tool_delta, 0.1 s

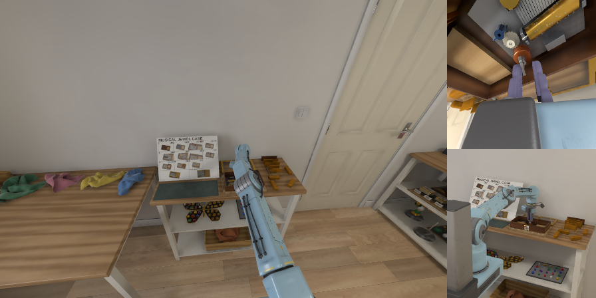R 118 677 782, 0 100 5, -95 -2 31, 17. Base. Camera 1536, 0 52 85, 100 0 0

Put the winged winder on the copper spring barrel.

R504498492500500498500 B500500500
